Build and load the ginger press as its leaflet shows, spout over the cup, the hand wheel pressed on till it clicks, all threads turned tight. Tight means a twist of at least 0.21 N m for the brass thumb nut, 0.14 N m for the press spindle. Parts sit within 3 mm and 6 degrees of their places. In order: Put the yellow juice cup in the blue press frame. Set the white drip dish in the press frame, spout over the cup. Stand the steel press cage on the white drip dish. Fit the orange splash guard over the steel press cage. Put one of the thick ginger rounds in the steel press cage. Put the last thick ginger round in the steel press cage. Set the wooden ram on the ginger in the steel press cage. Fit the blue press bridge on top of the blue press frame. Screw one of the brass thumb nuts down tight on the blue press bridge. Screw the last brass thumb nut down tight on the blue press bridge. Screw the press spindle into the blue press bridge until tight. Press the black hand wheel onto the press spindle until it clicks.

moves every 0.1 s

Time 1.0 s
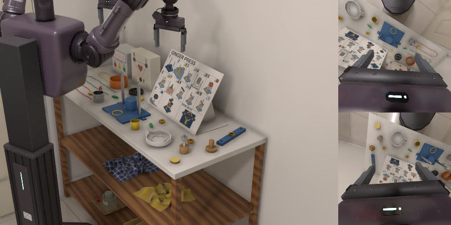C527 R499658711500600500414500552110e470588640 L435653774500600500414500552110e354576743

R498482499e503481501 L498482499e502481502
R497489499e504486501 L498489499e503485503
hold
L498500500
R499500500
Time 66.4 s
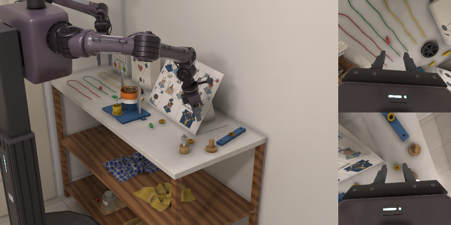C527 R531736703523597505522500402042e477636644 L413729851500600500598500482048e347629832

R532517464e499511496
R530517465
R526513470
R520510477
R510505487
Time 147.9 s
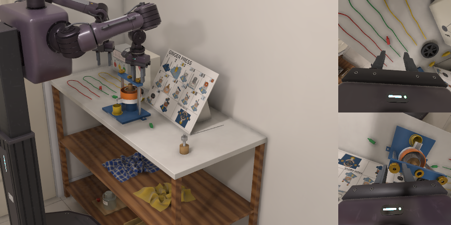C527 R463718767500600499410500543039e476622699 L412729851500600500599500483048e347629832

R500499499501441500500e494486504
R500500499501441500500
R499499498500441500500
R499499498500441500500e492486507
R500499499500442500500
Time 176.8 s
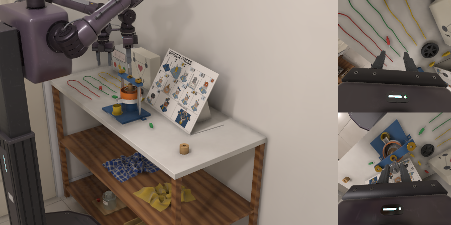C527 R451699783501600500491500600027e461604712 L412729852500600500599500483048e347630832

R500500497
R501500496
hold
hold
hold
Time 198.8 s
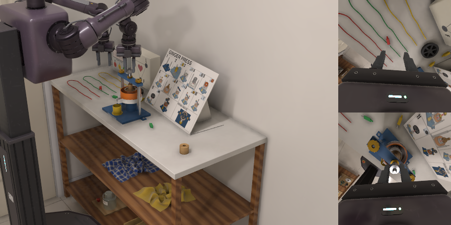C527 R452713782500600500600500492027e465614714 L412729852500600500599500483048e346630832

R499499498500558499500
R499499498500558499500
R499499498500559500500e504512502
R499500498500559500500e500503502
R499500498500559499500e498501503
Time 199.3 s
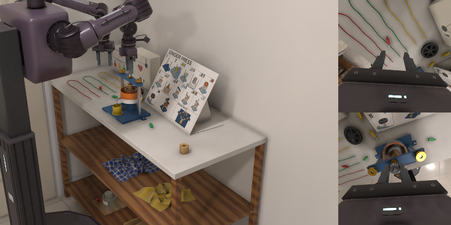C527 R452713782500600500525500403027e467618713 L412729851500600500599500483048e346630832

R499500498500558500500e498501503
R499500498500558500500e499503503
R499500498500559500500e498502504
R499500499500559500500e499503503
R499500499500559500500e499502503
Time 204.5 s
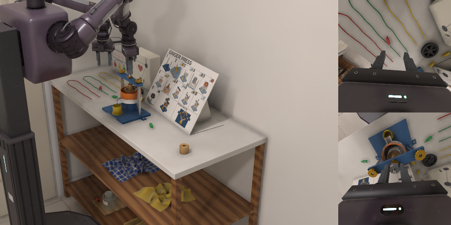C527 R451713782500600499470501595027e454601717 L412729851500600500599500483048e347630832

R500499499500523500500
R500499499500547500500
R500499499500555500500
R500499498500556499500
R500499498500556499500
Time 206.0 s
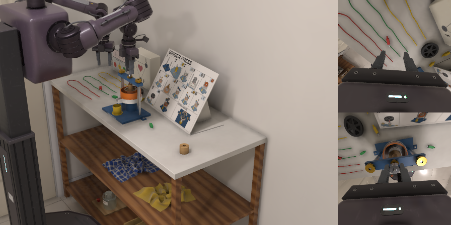C527 R452713782500600500543500410027e467619713 L412729851500600500599500483048e346630832

R499499498500555499500e498501503
R499499498500555499500e498502504
R499499498500556500500e498502504
R499499498500556500500e497500504
R499499498500555500500e498502504
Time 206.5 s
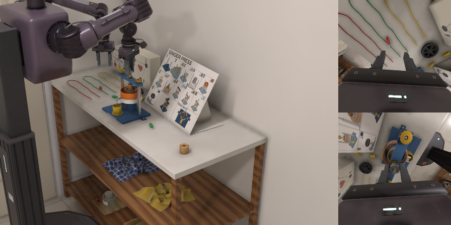C527 R452713782500600500443500418027e467619713 L412729851500600500599500483048e346630832

R499498499500555500500e498500503
R499498499500556500500e498501504
R499498499500557500500e498501503
R500499498500553500500
R500499497500536500500e500504502
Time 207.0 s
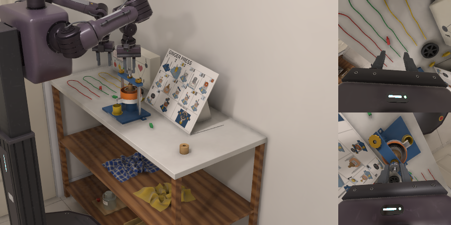C527 R452713783500600500400500502027e467620714 L412729852500600500599500483048e346630832

R499499496500517500500
R499499497500506500500
hold
hold
R499499498500513500500
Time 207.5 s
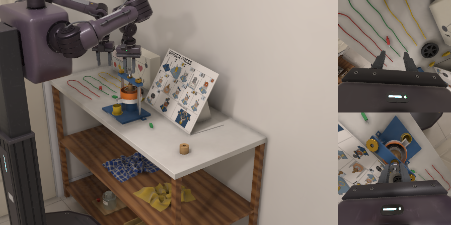C527 R452713783500600500401500511027e467619714 L412729851500600500599500483048e346630832

R499499498500524500500e498499502
R499499498500528500500e497496502
R499499497500526500500
R499499498500517500500
hold
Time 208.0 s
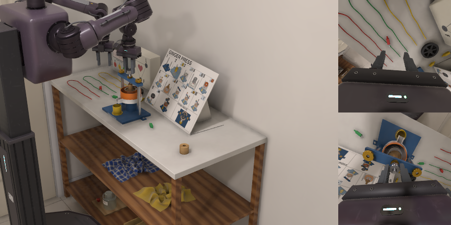C527 R451713782500600499412501548027e467620714 L412729851500600500599500483048e346630832

hold
hold
hold
R500499499501500500510
hold
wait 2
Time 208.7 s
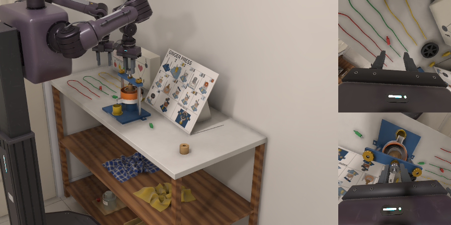C527 R451713782500600500412500548033e467620714 L412729851500600500599500483048e347630832

hold
hold
R500492497 L507503496502500499540
R500480497 L521510491504498499540
R502475495500499500500e496483496 L532517487505497499540
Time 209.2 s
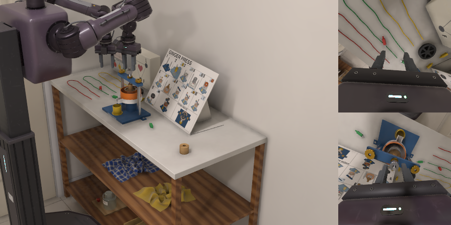C527 R451708782500600500412500548037e467618713 L418733849501600504599500485048e350631831

R508480489500496500500e497479492 L540521485507497499540
R516489479500492500500e503483483 L542522484508496499540
R526498468500487501500e511490473 L544522483508496499535
R532504461500484501500 L543522484507496499500
R533507459500483500500 L543522484507496499500
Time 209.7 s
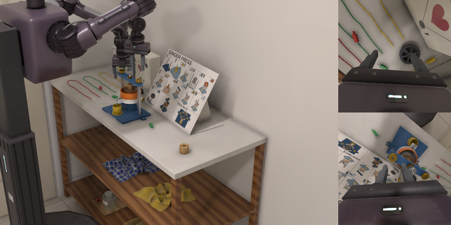C527 R464705768500600500404500528037e471610699 L442746841501599517600500492094e373640823

R533509459500484500500 L538520485507496499500
R532510460499487500500 L531516487506497499500
R532511460499489499500 L519510492504498500500
R532511461500490499500 L507504497
R528510465500491500500 L500500500501500499500
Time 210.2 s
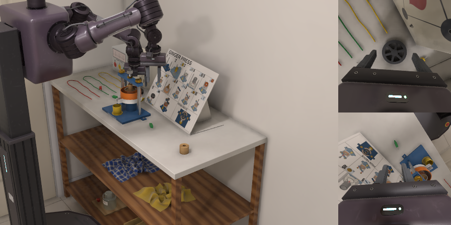C527 R483712746500600500400500505037e478612679 L454752837500597524600500496096e389649810

R523509471500493500500
R515506481500495499500
R506502491
hold
hold
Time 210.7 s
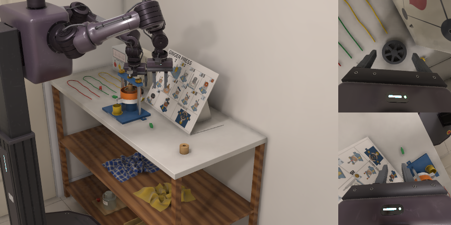C527 R488714739500600500400500499037e478614671 L454752837501597524600500496096e388649810

hold
hold
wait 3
R497499502
hold
hold
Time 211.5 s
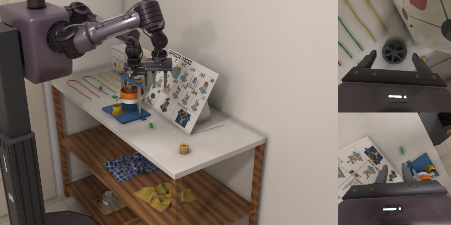C527 R488714739500600500400500499037e478614671 L454752837501597524600500496096e388649810

hold
L498511499
L498522499
L498524499500500501500
L499518500
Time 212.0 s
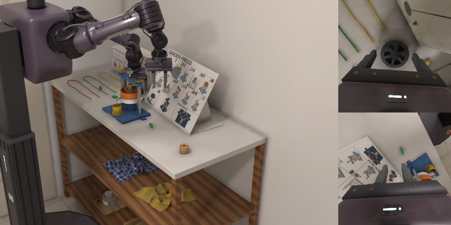C527 R488714739500600500400500499037e478614671 L454760837500597524600501496096e390655807

L499509499
L498502500
L497499500
L497499500500500499460
L498498500500500499460
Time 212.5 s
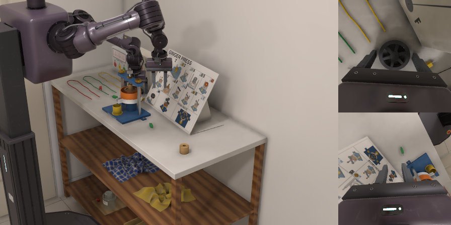C527 R488714739500600500400500499037e479614671 L454763837501597524600500496096e391657805

L498499500500500500460
hold
L497499499500500500460
L497498499500500500490
L497498500500500500490
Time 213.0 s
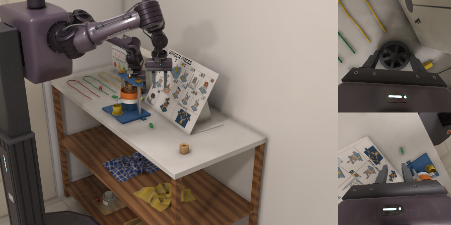C527 R488714739500600500400500499037e479614671 L454763837500597524600501496078e391657805

L498499499500500500490
hold
hold
hold
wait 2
L497484499
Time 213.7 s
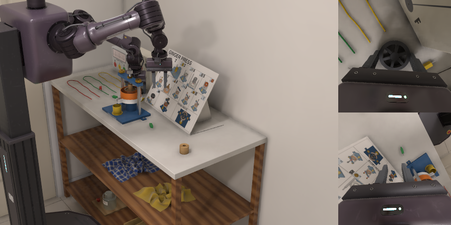C527 R488714739500600500400500499037e478614671 L455763837500597524600501496078e391657805

L497469496500501500500e496476511
L498460489500502500500
L497456481500503500500
L497453477499504500500
L498455475499505500500
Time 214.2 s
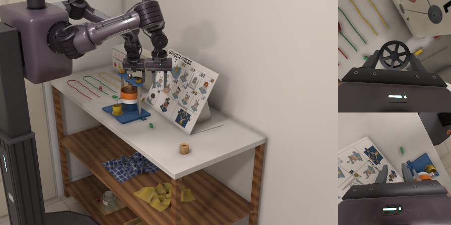C527 R488714739500600500400500499037e478614671 L454742830502597524600500491078e386640813

L498456474500505500500
L498457473500505501500
L498457473500505501500e501470494
L498457472500505500500e502464490
L498457471500506500500e501462487
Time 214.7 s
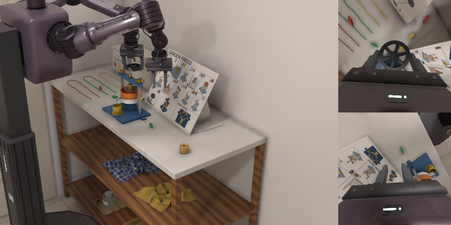C527 R488714739500600500400500499037e478614671 L454718815505597524598500482078e383623813

L498459470499506500500e501466486
L498462467499507500500e501467483
L496467464500508500500e501473484
L495480459500509500500e504485487
L495492457500510500500e507489485
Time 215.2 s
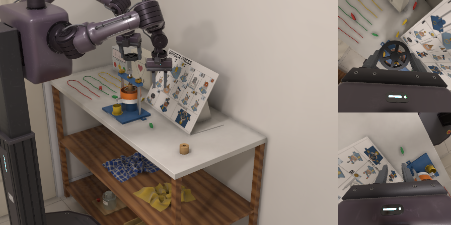C527 R488714739500600500400500499037e478614671 L453700795508597523595500468078e383607806

L494502462500509501500e508490484
L495505469499507500500e508495487
L497504483
hold
L498500501500500500500
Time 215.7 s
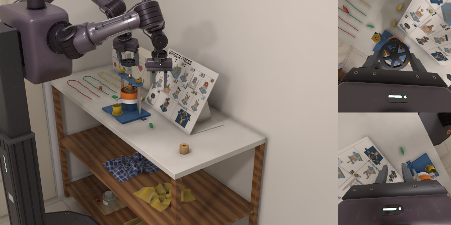C527 R488714739500600500400500499037e478614671 L452701782510597522591500458078e385604801

hold
hold
hold
L499505500
L500510501
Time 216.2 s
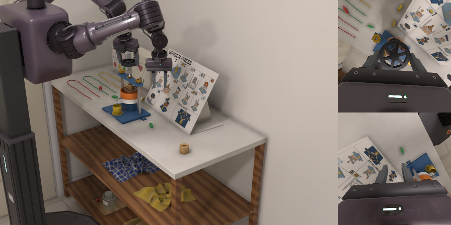C527 R488714739500600500400500499037e478614671 L452702782510597522591500458078e386604801

L500511502
L499509501
L498508500
L498507499
hold
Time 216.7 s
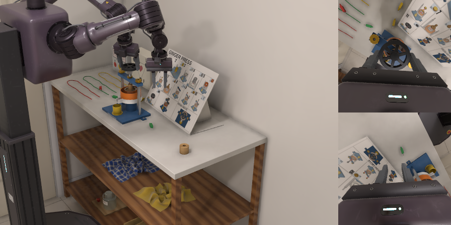C527 R488714739500600500400500499037e478614671 L452708783510597522591500458078e387607801

hold
hold
L498502500
L499505500
L499507501
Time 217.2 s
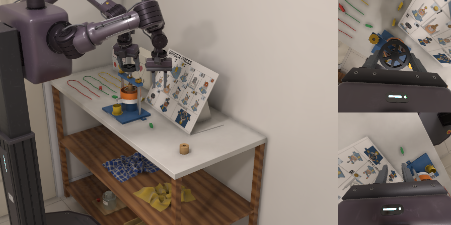C527 R488714739500600500400500499037e478614671 L452708783510597522591500458078e388608801

L499511501
L499514501
L499515501
L499516501
hold
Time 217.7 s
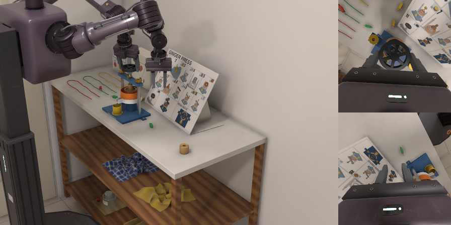C527 R487714739500600500400500499037e479614672 L452709783511597523591500458079e388608801

hold
hold
L499509501
L499505500
L499501499
L498497499
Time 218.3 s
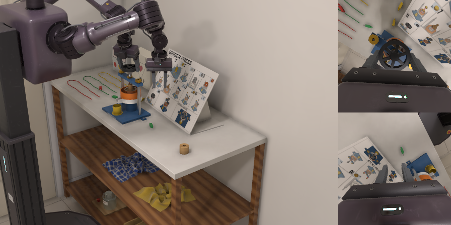C527 R488714739500600500400500499037e478614672 L452709783510597523591500458078e388608801

L498496499
hold
R497498499500500500500
hold
hold
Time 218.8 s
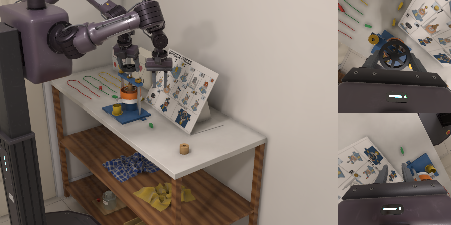C527 R488714739500600500400500499037e478614671 L452709783510597522591500458078e388608801

hold
L499496499500500500516
hold
hold
hold
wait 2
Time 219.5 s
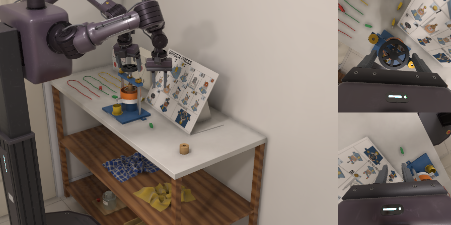C527 R488714739500600500400500499037e478614671 L452708783510597522591500458094e388608801

L497495501
L497482501
L489475501
L476476502e481484508
L464480503e474484513
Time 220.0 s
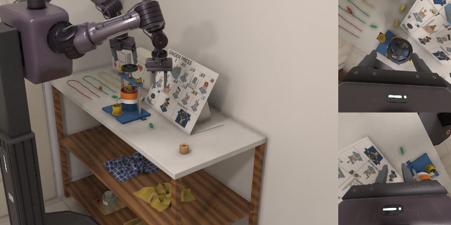C527 R488714739500600500400500499037e478614671 L446698783510597522591500458094e382602803

L455483504e469487517
L455486504e469490516
L463489502e473486508
L475493501e481486500
R500500499 L489497500e492492498
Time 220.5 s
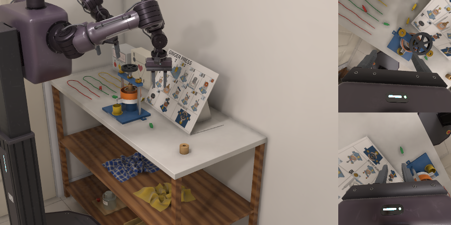C527 R488714739500600500400500499037e478614671 L427693785511597522591500458094e366594809

L497499499
hold
hold
hold
hold
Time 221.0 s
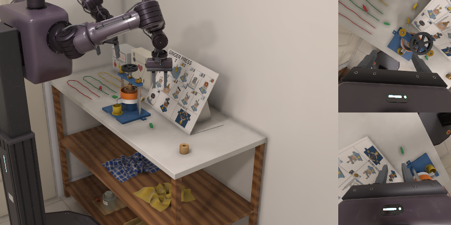C527 R488714739500600500400500499037e478614672 L427693785510597522591500458094e366593809

hold
hold
hold
hold
hold
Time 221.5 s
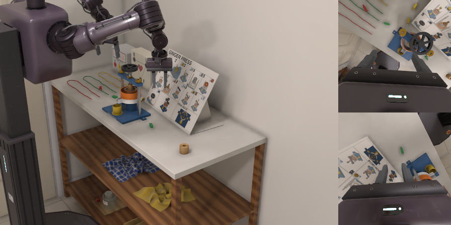C527 R488714739500600500400500499037e478614671 L427693785510597522591500458094e366594809

hold
hold
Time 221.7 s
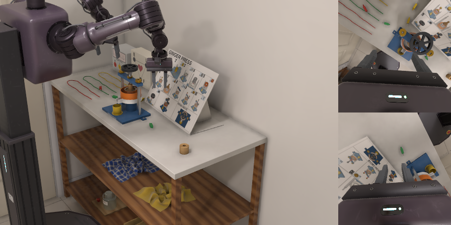C527 R488714739500600500400500499037e478614671 L427693785510597522591500458094e366594809

hold
hold
hold
hold
hold
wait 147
done
